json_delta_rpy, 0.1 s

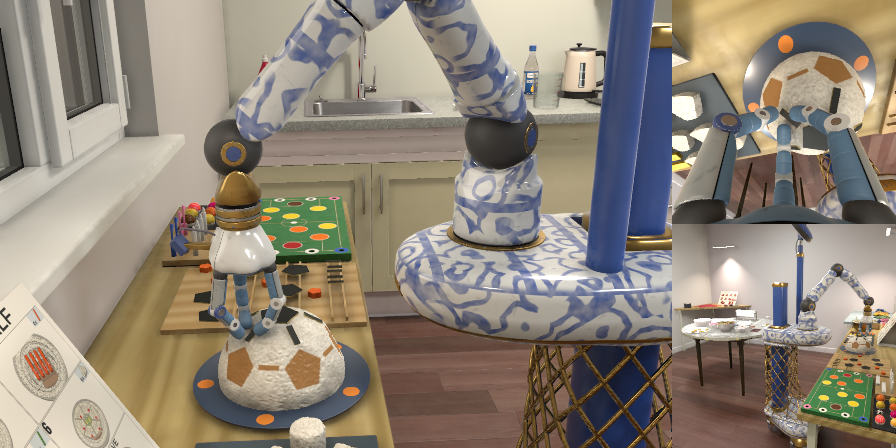R 457 197 115, -1 -1 -100, -71 -71 1, 16, tips 0 -16 146, 14 8 146, -14 8 146. Base. Camera 352 1041 536, -2 -95 -31, -100 3 -2

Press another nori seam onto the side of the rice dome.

{"arm": {"position": {"x": -0.7, "y": -4.9, "z": 7.1}, "rotation": {"roll": -0.1, "pitch": 0.2, "yaw": 0.8}, "grip": 0.12}}
